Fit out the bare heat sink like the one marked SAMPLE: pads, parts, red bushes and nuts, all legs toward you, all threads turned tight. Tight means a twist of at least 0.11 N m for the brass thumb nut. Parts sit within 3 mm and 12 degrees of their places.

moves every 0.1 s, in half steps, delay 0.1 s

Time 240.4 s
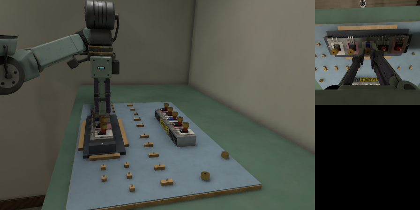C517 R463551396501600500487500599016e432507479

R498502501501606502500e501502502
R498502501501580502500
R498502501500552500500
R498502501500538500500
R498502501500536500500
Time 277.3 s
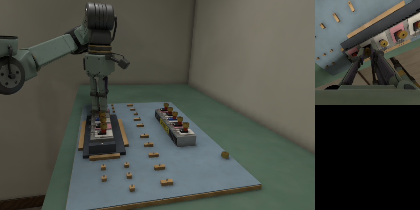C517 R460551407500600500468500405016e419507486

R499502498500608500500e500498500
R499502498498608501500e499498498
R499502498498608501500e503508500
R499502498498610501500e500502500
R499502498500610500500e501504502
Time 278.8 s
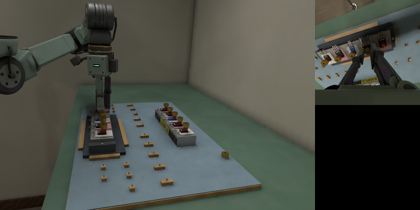C517 R460551407501600500513500599016e419507486

R498502501500600500500
R498502501498564501500
hold
hold
hold
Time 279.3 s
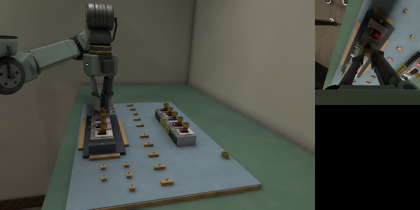C517 R460551407500600500572500569016e422513486

R501502502501500502510
R501502502501492502507
R501500502500454500500
R500500500500414500500
R500500500502396499500e468438495
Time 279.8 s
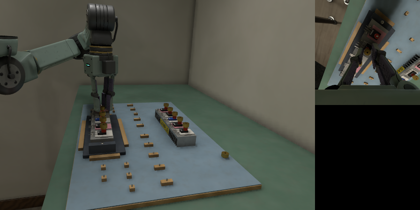C517 R461551407500600500563500578023e421512486

R500500500500390500500
R500498500500392500500
R500500500500390500500e481466492
R500500500500390500500e494494499
R500500500500392500500e497498500
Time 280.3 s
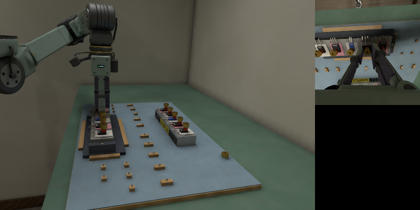C517 R460551407500600501470499595023e414497484

R500500500500394500500e500500500
R500500500500392500500e503508503
R500500500500390500500e497498500
R500500500502390499500e499498498
R500500500502392499500e503504500
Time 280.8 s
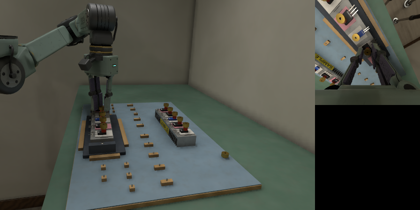C517 R460551407500600500404500527023e413498484

R500500500500394500500e500498500
R500500500500390500500e500498500
R500500500500390500500e503506500
R500500500500390500500e499498498
R502500499500392500500e499496498
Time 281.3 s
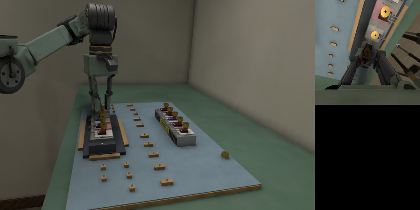C517 R460551407500600500426500433023e414498484

R500500500500390500500e502502499
R500500500500392500500e499498498
R500500500500390500500e499498498
R500500500501392502500e503502500
R500500500501390502500e500498500
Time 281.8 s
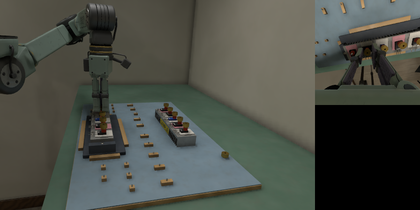C517 R461551407500600500515500401023e413497484

R500500500502392499500e500500500
R498500501502392499500e501506502
R500500500500392500500e497494500
R500500500500390500500e495488497
R500500500500408500487e495490497
